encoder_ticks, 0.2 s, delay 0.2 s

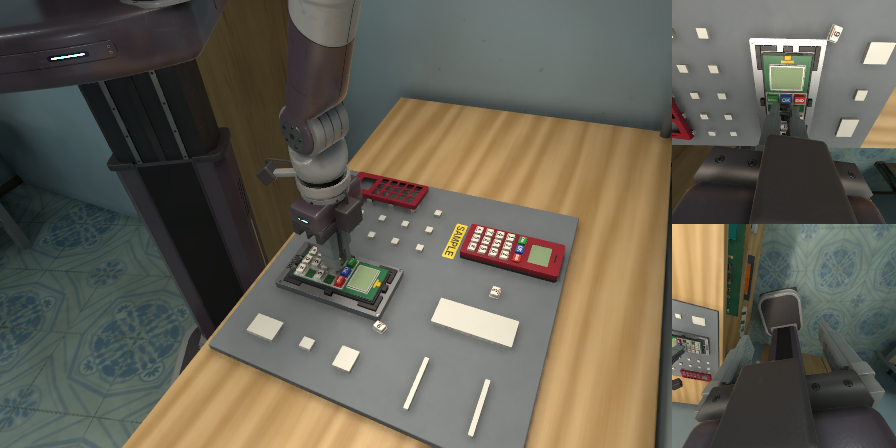R joints -22 14 32 114 0 20 21, 341 -76 287, 0 0 -100, 0 -100 0, 94. L joints 47 56 39 103 -1 -17 7, 223 362 65, 0 -1 -100, 80 -60 0, 14. Torso joints 943. Base. Camera 716 427 572, -74 -9 -67, -1 99 -12
1802,2210,2416,3344,2050,2271,2292,94,2579,2682,2494,3218,2039,1849,2128,14,943,0,0,2048

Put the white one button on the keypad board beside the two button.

1802,2211,2416,3343,2048,2271,2294,94,2620,2696,2501,3206,2048,1837,2189,10,943,0,0,2048
